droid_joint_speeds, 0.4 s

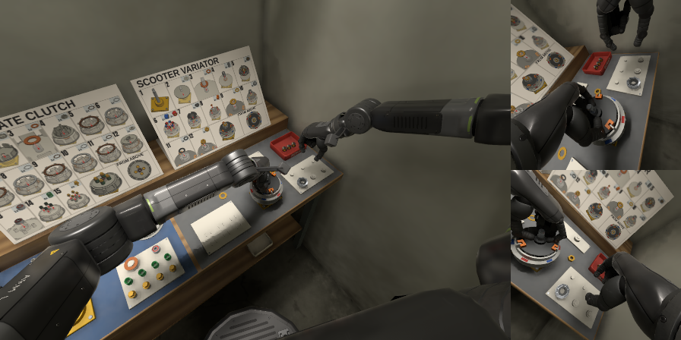R joints 97 60 -123 90 96 -26 -5, 519 -328 132, 0 0 -100, 86 50 0, 23, tips 15 21 124, 15 73 125, 6 44 74, -10 40 66, -21 39 60. L joints 58 1 -81 73 34 -54 59, 480 -170 76, -8 -21 -97, -91 41 -1, 12, tips 17 -29 106, 18 -65 108, 6 -46 62, -10 -43 56, -22 -42 51. Torso joints 377. Base. Head -15 50. Camera 68 -23 665, 62 -17 -77, -26 -97 0

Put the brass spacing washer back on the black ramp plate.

[0.00, 0.00, 0.00, 0.00, 0.00, 0.00, 0.00, 0.77, 0.000, 0.000, 0.000, 0.000, 0.000, 0.000, 0.000, 0.000, 0.000, 0.000, 0.000, 0.000, 0.000, 0.000, 0.000, 0.00, 0.00, 0.00, 0.00, 0.00, 0.00, 0.00, 0.80, 0.000, 0.019, 0.002, -0.002, -0.023, -0.002, 0.000, 0.001, 0.005, 0.001, 0.000, 0.003, 0.000, 0.000, 0.000, 0.000, 0.000, 0.000, 0.000, 0.00, 0.00]
